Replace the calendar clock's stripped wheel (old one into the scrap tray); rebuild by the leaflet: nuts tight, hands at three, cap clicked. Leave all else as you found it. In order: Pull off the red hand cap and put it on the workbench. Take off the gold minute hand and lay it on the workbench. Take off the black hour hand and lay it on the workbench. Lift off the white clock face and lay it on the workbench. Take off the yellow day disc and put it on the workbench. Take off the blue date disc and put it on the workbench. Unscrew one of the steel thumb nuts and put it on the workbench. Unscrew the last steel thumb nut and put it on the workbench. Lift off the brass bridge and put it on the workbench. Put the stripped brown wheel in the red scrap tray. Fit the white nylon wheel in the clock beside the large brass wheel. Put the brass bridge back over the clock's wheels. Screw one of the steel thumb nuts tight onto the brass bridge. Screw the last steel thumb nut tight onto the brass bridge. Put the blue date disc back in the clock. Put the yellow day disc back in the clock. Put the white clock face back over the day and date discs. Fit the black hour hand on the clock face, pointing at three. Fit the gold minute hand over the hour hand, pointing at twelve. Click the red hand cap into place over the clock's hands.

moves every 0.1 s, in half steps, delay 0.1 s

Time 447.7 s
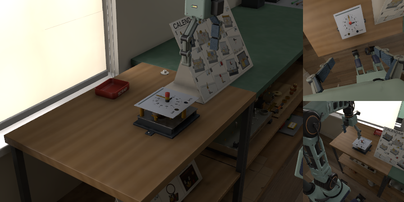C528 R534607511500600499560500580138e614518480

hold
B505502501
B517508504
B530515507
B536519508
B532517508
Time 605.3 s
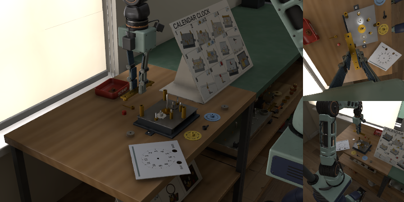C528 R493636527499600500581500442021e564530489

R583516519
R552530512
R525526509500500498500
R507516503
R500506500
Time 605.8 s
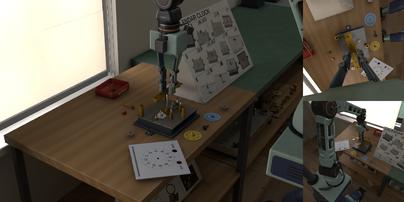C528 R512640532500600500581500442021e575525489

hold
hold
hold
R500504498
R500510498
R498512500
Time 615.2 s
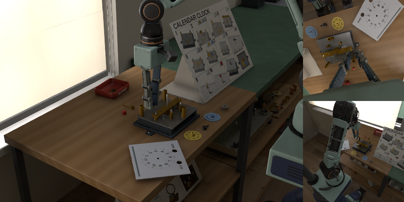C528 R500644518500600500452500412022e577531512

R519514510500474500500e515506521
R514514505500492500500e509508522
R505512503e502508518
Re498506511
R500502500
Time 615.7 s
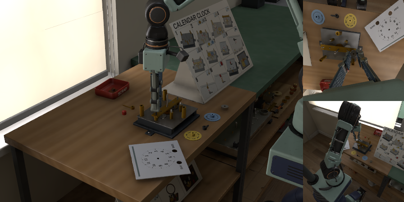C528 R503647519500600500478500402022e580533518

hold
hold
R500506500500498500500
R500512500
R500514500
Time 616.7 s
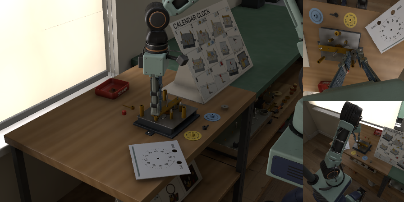C528 R503650519500600500475500403022e578534519

R500504498500596502500
R498504499500610502500
R498504499500614500500
R498504500500618500500
R498504500500616502500
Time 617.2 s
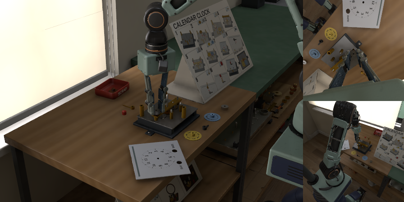C528 R503650519500600500407500464022e576531512

R500504500500616502500
R500504500500616502500
R500504500500618502500
R500504500500616502500
R500502500500616502500
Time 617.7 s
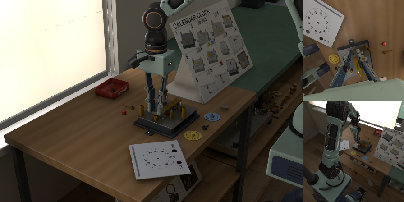C528 R503650519501600500426500567022e573529504

R500502500500616502500
R500502500500618502500
R500502500500616502500
R500502500500616502500
R500502500500616502500
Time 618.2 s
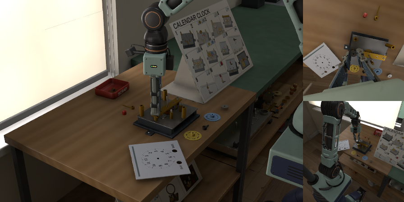C528 R503651520500600500526500597022e571528498

R500502498500616502500
R500502498500616502500
R500502498500616502500
R500502498499616502500
R500502498499616502500
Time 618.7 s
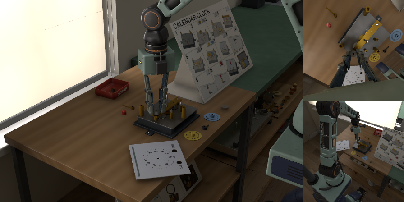C528 R503651520500600500598500521022e568528492

R500502498500614502500
R500502498500616502500
R500502498500616502500
R500502498500614502500
R500502498500614502500
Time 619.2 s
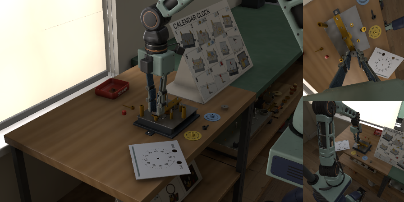C528 R503651520501600500563500423022e566529486

R500502498500614502500
R500502498500616502500
R500504498500612502500
R500504498500592500500
R500504498500566500512e479512462
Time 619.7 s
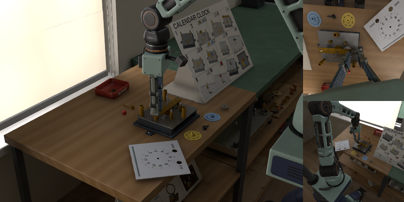C528 R503651520500600500463500407022e563530479

R500504498500534500500
R500504498500510500500
R500500502
hold
hold
hold
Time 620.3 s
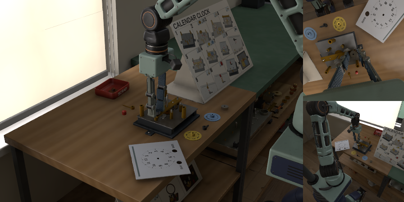C528 R503651519500600500444500417034e560531474

R500500500500466500500e495504489
R500500500500428500500
R498500499500406500500
R500500502500392500500
R500500500500386500500
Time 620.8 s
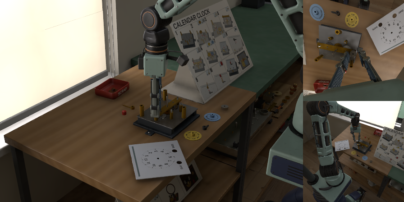C528 R503651519500600500496500400034e561531475

R500498500500384500500
R500498500500384500500
R500500500502384500500
R500500500500384500500
R500500500500384500500
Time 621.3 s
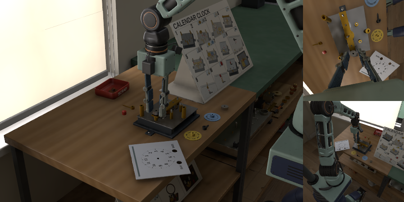C528 R503651519500600500588500453034e565529482

R499500502500386500500
R500500500500384498500
R500500500500384498500
R500500500500384500500
R500500500500384500500
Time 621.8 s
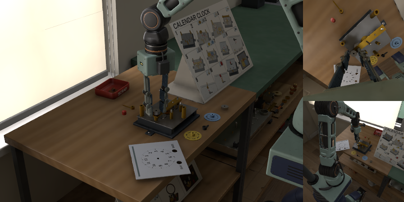C528 R503651519500600500582500557034e567528489

R500500500502382500500
R500500500502384500500
R500498500500386498500
R500498502500384498500
R500500502500382500500
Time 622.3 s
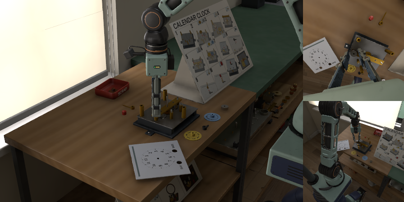C528 R503651519500600500486500599034e570528495

R500502500500384500500
R500502500500386498500
R500500500501384498500
R500500500502382500500
R500500500500386500500
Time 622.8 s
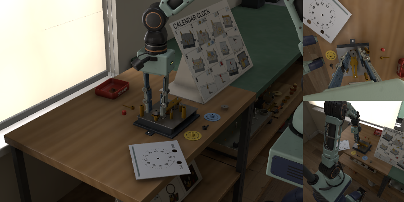C528 R503651520500600500405500531034e572529501

R500500500500384498500
R500500500500384498500
R500500500500384500500
R500500500500384500500
R500500500500388498500
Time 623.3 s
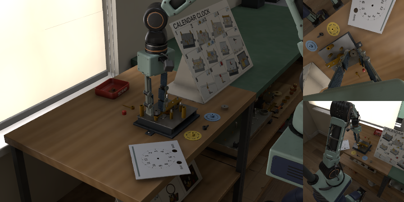C528 R503651520500600500429500429034e575530508

R500500500500408498500
R500502500500434500466e513512536
R500500500500466500500
R500500502500490500500
hold
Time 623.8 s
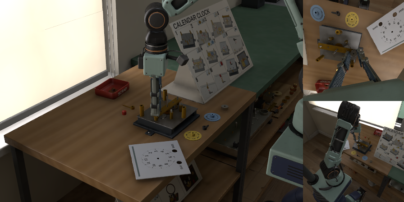C528 R503651519500600500485500401025e577533516

hold
hold
hold
hold
R498500500500534500500e504504509
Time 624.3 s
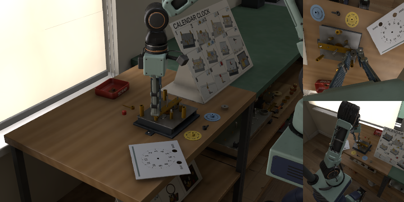C528 R503651519500600500485500401024e577533516

R498500500500572502500
R498500500500596502500
R500500500500610502500
R498500500500614502500
R498500500500616502500
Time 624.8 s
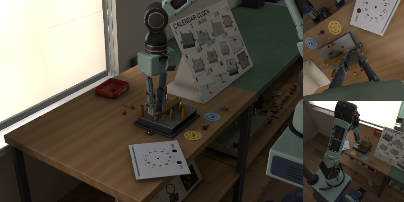C528 R503651520500600500420500441024e576532513

R498500500500618502500
R498500500500616502500
R498500499500616502500
R498500499501616504500
R498500499501616504500
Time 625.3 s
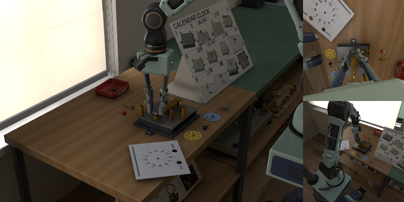C528 R503651520501600500411501546024e573530505

R498500499501616504500
R498500499500618502500
R498500499500616502500
R498498499500616502500
R498498499500616502500
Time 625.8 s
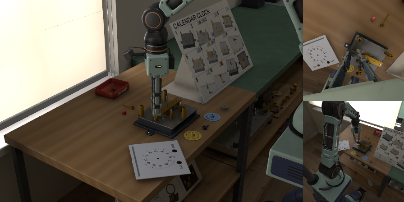C528 R503651520501600499501501600024e571529499

R498498499500616502500
R498498499500616502500
R498498499500616502500
R498498499500618502500
R498498499500616502500
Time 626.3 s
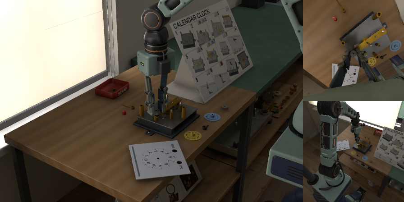C528 R503651520500600500590500544024e569528493

R498498499500616502500
R498498499500616502500
R500498498500616502500
R500498498500616502500
R500500498500616502500
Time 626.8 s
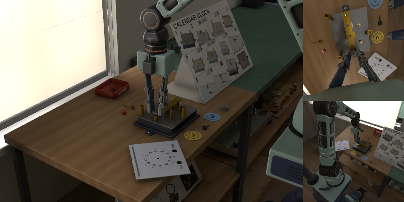C528 R503651520501600500579499439024e566529487

R500500498500616502500
R500500498500616502500
R500500498500616502500
R500500498500612500500
R500500498500592500500e481510461
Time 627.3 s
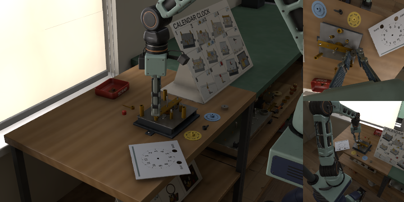C528 R503651520500600500482500402024e563530480

R500500498500566500510e477514454
R500500498500534500500
hold
hold
hold
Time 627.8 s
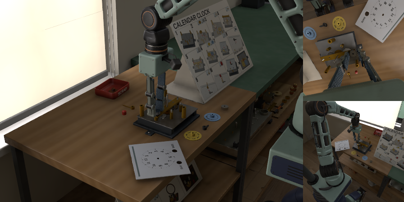C528 R503651520500600500444500417034e560532473

hold
R502500500500466500500e496504491
R500500500500430500500
R500500498502406500500
R500500502502392500500
R500498500500386498500
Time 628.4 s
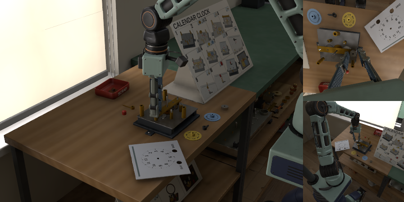C528 R503651519500600500486500401034e560531474

R500498500500384498500
R500500500500384500500
R500500500500384500500
R500500500500384500500
R500500500500384500500
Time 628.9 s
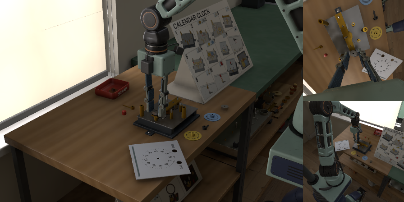C528 R503651519500600500582500443034e564529481

R500500500500384500500
R500500500500384500500
R500500500500382498500
R500500502500384498500
R498500500500386500500
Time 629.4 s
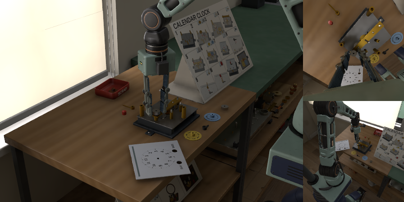C528 R503651519500600500587500548034e567528488

R500500500500386500500
R500500500502384500500
R500500500502384500500
R500500500500384498500
R500500500500384498500
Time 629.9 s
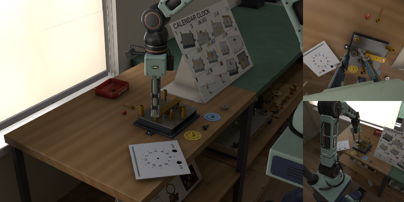C528 R503651519500600500497500600034e570528494

R500500500500384500500
R500500500500384500500
R500500502500386498500
R500500500501384498500
R500500500500382500500
